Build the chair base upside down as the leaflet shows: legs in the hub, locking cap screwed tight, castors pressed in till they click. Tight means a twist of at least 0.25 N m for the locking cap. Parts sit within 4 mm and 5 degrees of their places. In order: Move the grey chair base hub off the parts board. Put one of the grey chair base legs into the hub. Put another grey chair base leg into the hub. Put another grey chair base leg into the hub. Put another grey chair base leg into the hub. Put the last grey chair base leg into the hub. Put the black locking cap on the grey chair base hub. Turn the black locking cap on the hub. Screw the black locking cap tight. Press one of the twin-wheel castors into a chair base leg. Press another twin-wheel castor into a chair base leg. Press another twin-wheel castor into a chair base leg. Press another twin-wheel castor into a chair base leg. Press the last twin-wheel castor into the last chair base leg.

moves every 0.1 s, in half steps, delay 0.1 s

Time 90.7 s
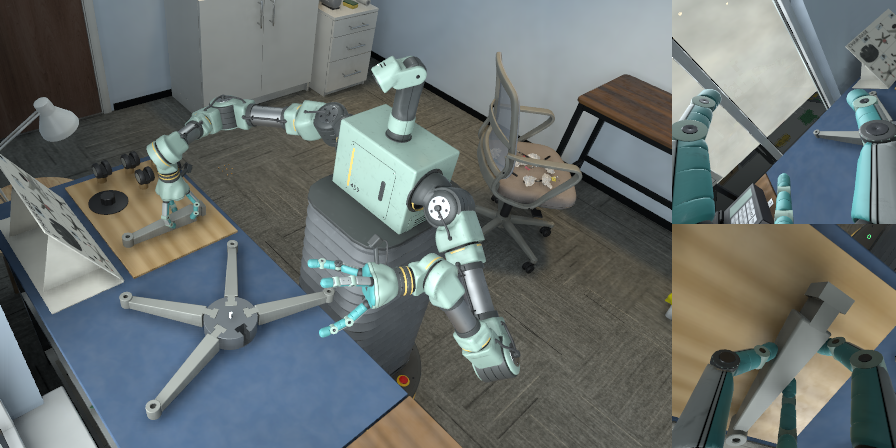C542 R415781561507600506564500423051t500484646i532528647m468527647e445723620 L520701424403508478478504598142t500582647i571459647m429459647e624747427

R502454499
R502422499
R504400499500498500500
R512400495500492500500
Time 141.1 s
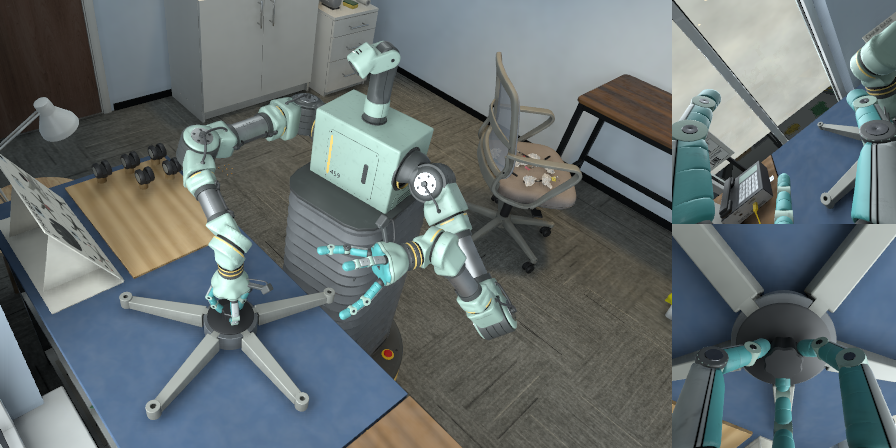C542 R469774467500600500429500430036t500474646i521513645m476512645e441694528 L528701436408507460461504592142t500582647i571459647m429459647e629747457

R499512506500624500500
R499512506502624500500
R499512506502622500500
R499512506502594500500
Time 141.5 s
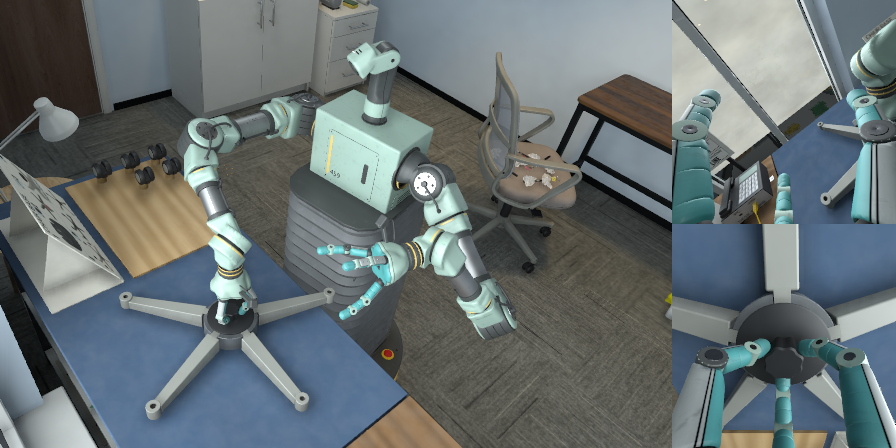C542 R468774467500600500401500488036t500474646i521513645m476512645e443689527 L528701436408507460461504592142t500582647i571459647m429459647e629747457

R499512506500560500500
hold
hold
Ri481490491m520489491
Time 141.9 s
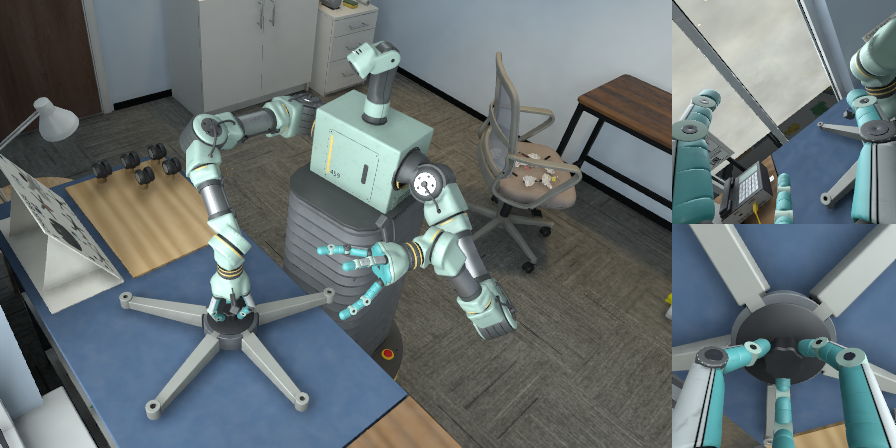C542 R468774467500600500404500529036t500474646i521513645m476512645e445685526 L528701436408507460461504592142t500582647i571459647m429459647e629747457

hold
Rt500513495i484491493m518491492
R501506506502496500500t500506498i493496497m508496497
R501500506502492500500t500499500i500501500m499500500
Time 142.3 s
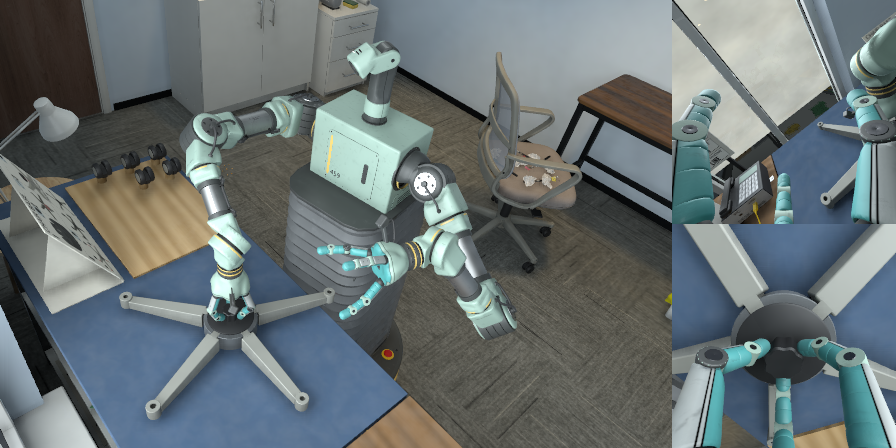C542 R468774467500600500405500530036t500474646i521513645m477512645e445685526 L528701436408507460461504592142t500582647i571459647m429459647e629747457

R501496506500478500500t500498500i501501500m498501500
R501492504500464500500t500497500i502501500m497501500
R501492506500432498500t500497500i503502500m497502500
R501492504500398498500t500497500
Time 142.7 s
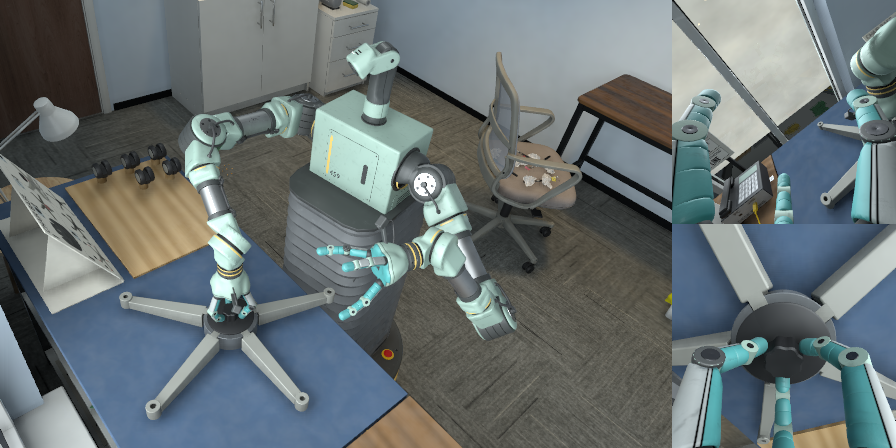C542 R468774467500600500402500519042t500470646i524514646m474513645e444685527 L528701435408508460461504592142t500582647i571459647m429459647e629747457

R501494504500372498500i503502500
R500496502498358500500t500498500i503501500m499502500
R500498502498354500500i503501501m499502501
R500498502498352500500t500499501m499502501
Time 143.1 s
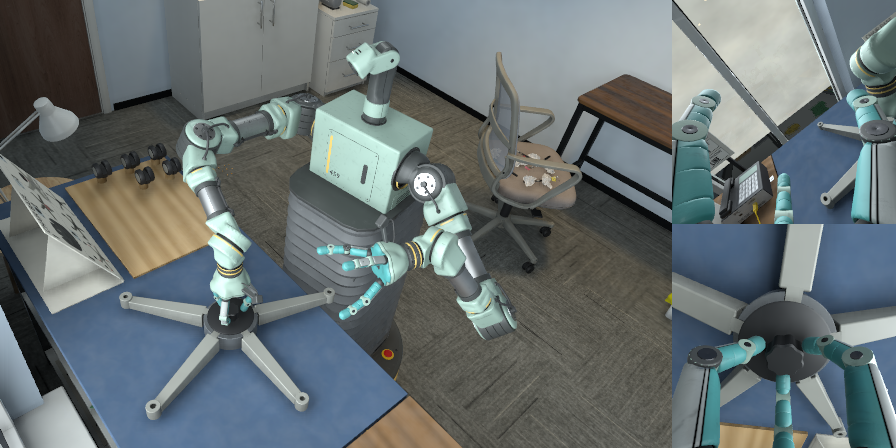C542 R468773467500600500411500455048t500468646i527516646m472515646e442691528 L528701436408508460461504592142t500582647i571459647m429459647e629747457

R499498504500350500500t500499501i502501501
R499498504500350500500
R500498502500350500500
R500496502500352500500
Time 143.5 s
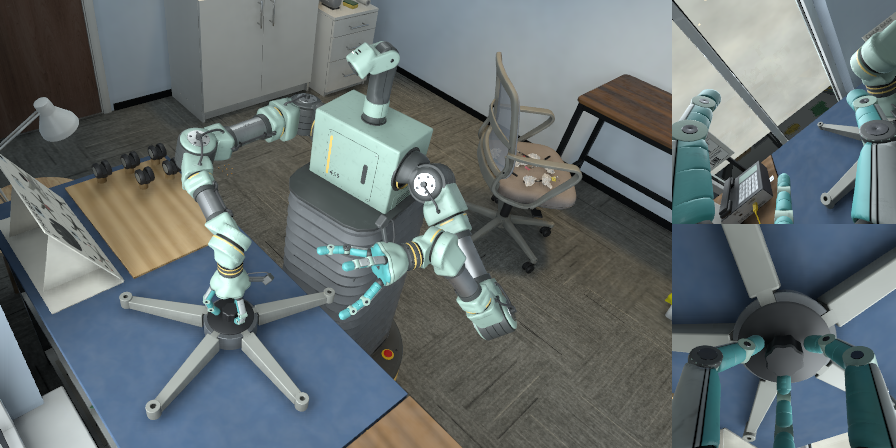C542 R468773467500600500470500404051t500466647i529517647m471517646e440698529 L528701436408508460461504592142t500582647i571459647m429459647e629747457

R500498502500352498500
R499498504500350498500
R500498502499350498500
R499498504498350500500
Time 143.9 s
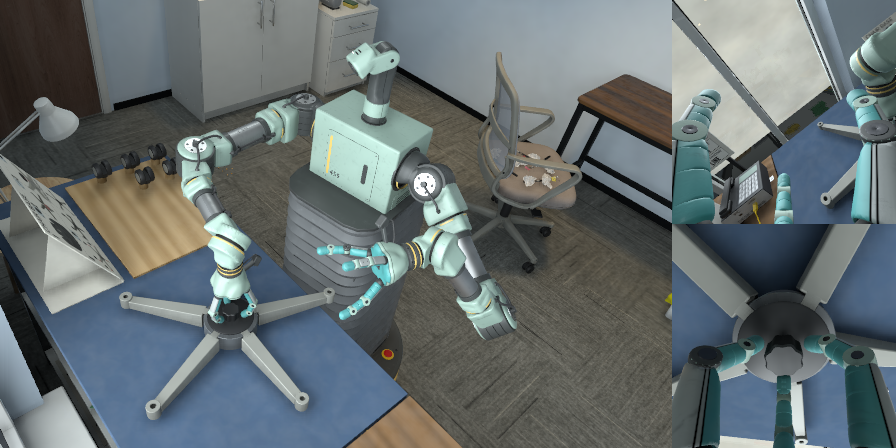C542 R468773467500600501547500412051t500466647i529517647m471517646e439704530 L528701436408508460461504592142t500582647i571459647m429459647e629747458

R501498502498350500500
R500496502498350500500
R501498502500350500500
R501498502500350500500
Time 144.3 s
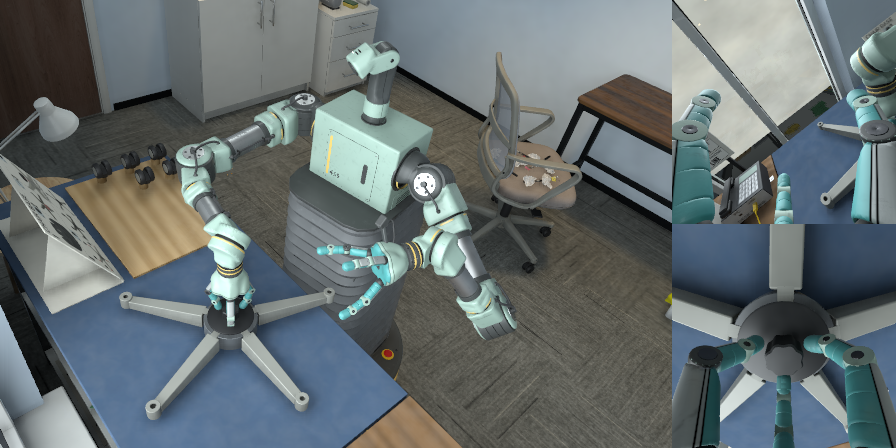C542 R468773467500600500596500473051t500466647i529517647m471517646e438711531 L528701436408508460461504592142t500582647i571459647m429459647e629747457

R501498502500350500500
R499498504498352500500
R499496504498352500500
R499498504498352500500
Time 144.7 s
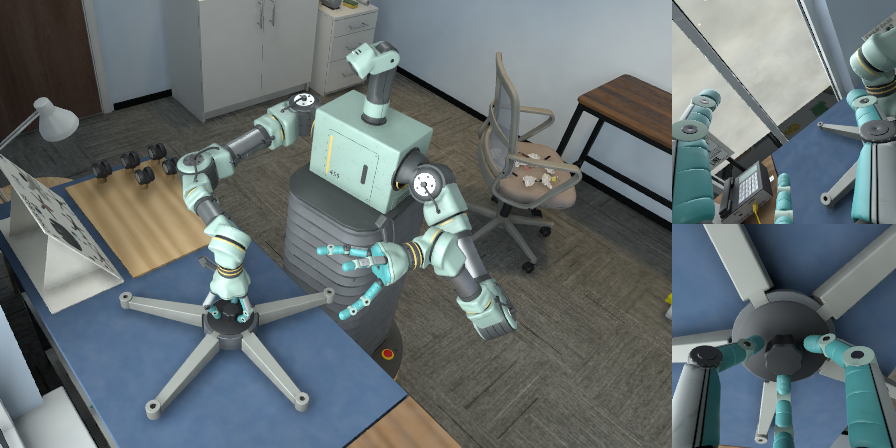C542 R468773467500600500587500550051t500466647i529517647m471517646e439716531 L528701436408508460461504592142t500582647i571459647m429459647e629747458

R500496502500350500500e515542497
R500498502500350500500
R500498502500350500500
R500498502498350500500
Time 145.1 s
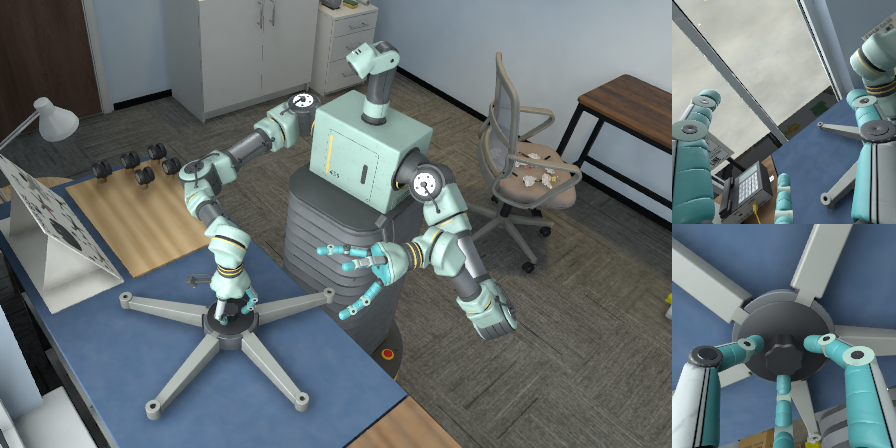C542 R468773467500600500525500597051t500466647i529517647m471517646e441722531 L528701436408508460461504592142t500582647i571459647m429459647e629747457

R501498502498350500500
R501498504500354500500e521542497
R501496504500386500500
R499498504500430500500
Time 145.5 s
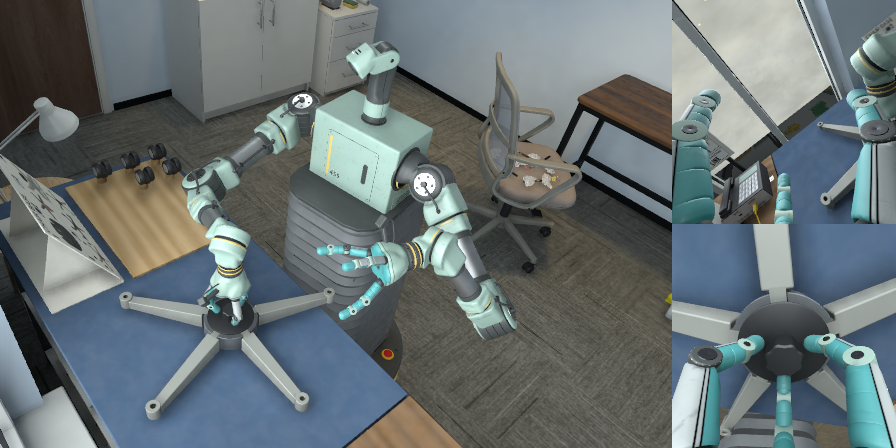C542 R468773467500600500449500586051t500466647i529517647m471517646e443728531 L528701436408508460461504592142t500582647i571459647m429459647e629747457

hold
hold
R500496502
hold
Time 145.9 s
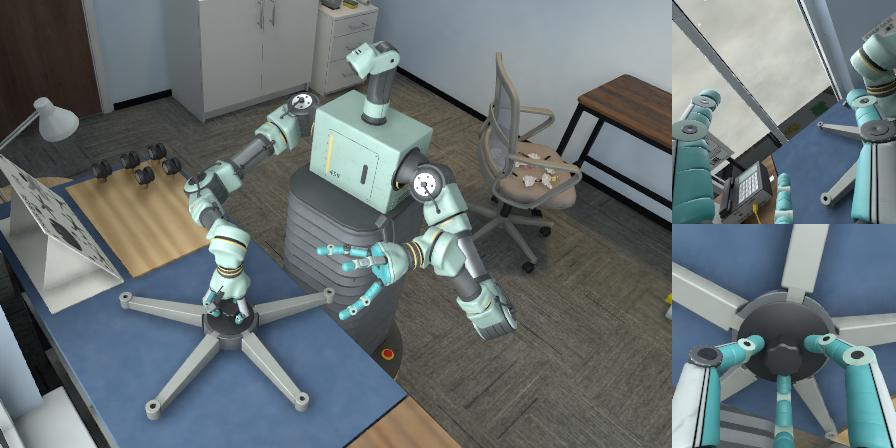C542 R468773467500600500432500573051t500466647i529517647m471517646e444731531 L528701436408508460461504592142t500582647i571459647m429459647e629747458

Rt500503500i498498500m502499500
R501496502500502500500t500511500i490494500m509495500
R501498504500508500500t500512500i489494500m510494500
R499498504500516500500t500503499i497498499m503498499
R499502504500526500500t500506497i492496496m509495496
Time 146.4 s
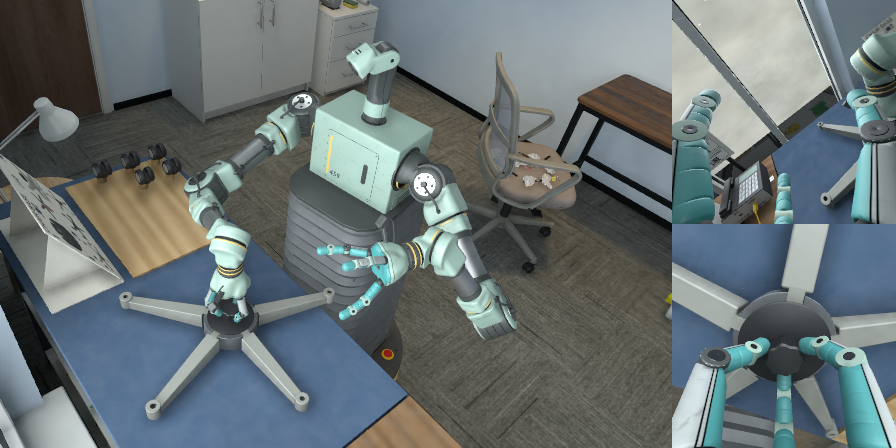C542 R468773467500600500433500574038t500474648i523514648m476514647e444731531 L528701436408508460461504592142t500582647i571459647m429459647e629747458

R499510504500536500500t500511495i486492493m514491493
R500514502500546500500t500513495i484492493m515491493
R499516504500568500500t500513495i483492493m516490493
R499514504500590500500t500514494i482490491m517489492
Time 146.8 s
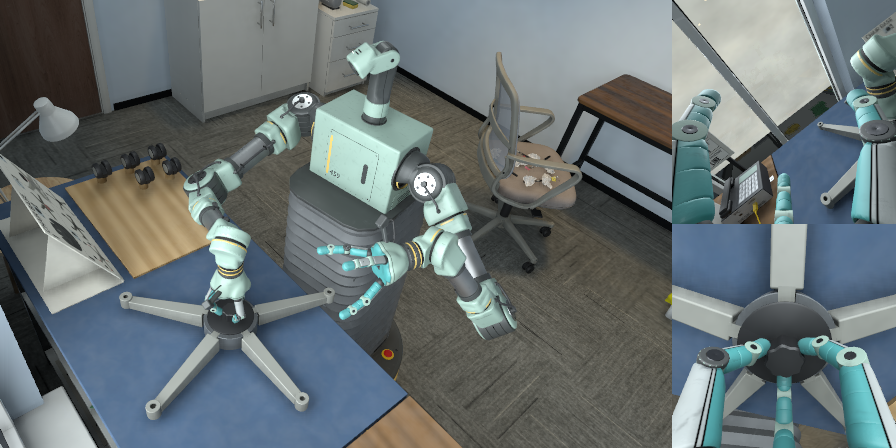C542 R469774467500600500448500586036t500475646i523513646m477514646e444730531 L528701436408507460461504592142t500582647i571459647m429459647e629747457

R499512504500608500500t500516494i479489490m519488491
R499512504502618500500
R499512504502622500500m519488491
R499512504502624500500
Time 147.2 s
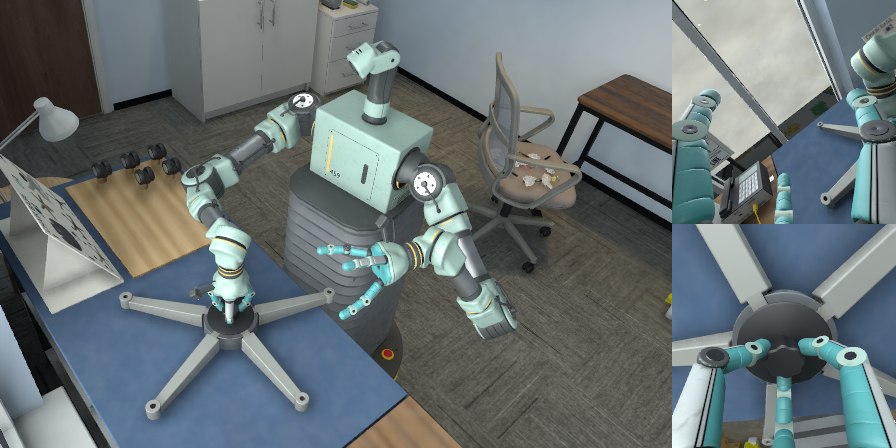C542 R468774467500600500501500600036t500475646i523513646m477513645e442726531 L528701436408507460461504592142t500582647i571459647m429459647e629747458

R499512504500624500500
R499510506500624500500
R499510506500624500500
R501510504500624498500
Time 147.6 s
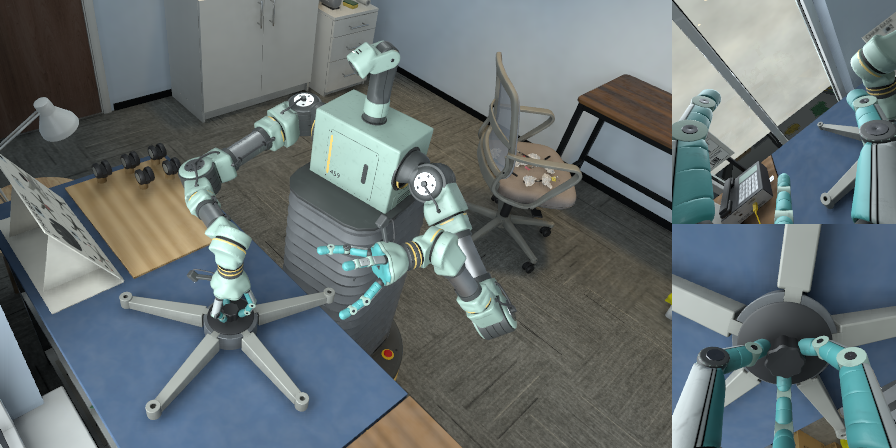C542 R468774467499600500562501579036t500475646i523513646m477513645e440721531 L528701436408507460461504592142t500582647i571459647m429459647e629747458

R501512504500626498500
R501512504500626498500
R501512504502624499500
R501512504502624499500
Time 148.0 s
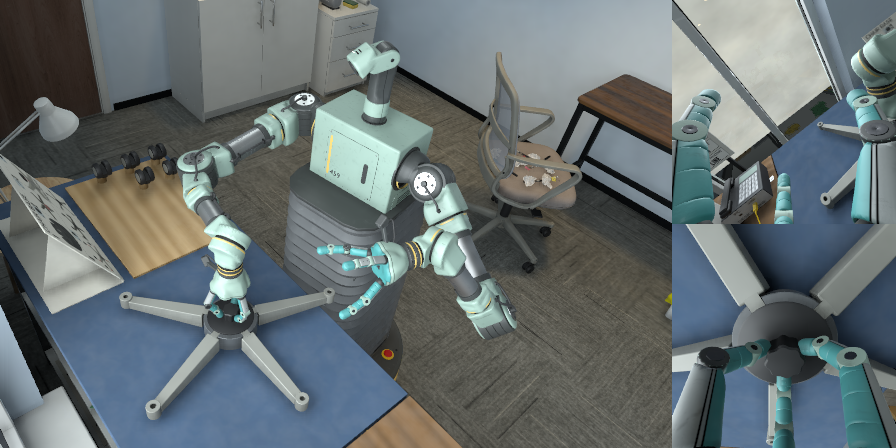C542 R468774467500600499597500524036t500475646i523513646m478513645e439716531 L528701436408507460461504592142t500582647i571459647m429459647e629747458

R501512504502624500500
R501512504502624500500
R501510504500624500500
R501512504500624500500
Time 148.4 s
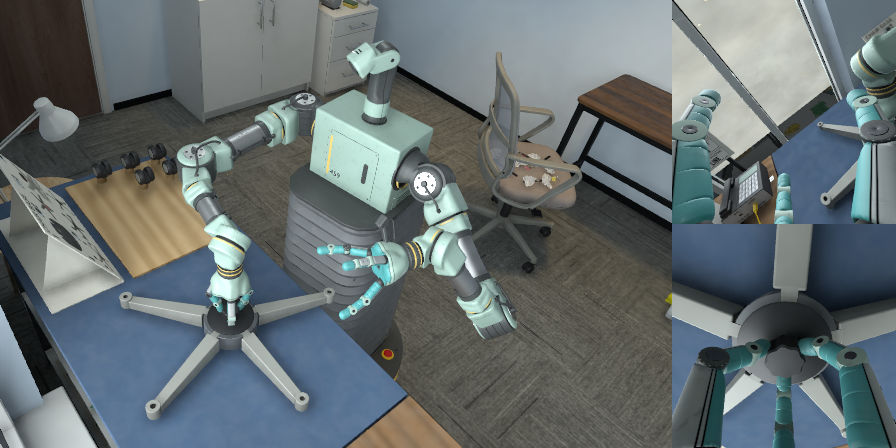C542 R468774467500600500592500460036t500475646i523513646m478513645e439710531 L528701436408507460461504592142t500582647i571459647m429459647e629747458

R501510504500624500500
R501512504500624500500
R501512502500624500500
R501510502500624500500
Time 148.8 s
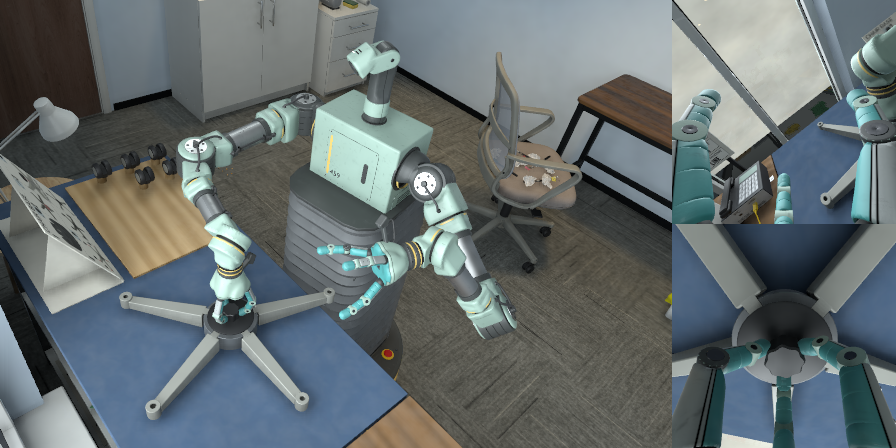C542 R468774467499600500548500412036t500475646i523513645m478513645e439705530 L528701436408507460461504592142t500582647i571459647m429459647e629747458

R501510502500624498500
R501512502500624498500
R501512502500624500500
R501512502500624500500
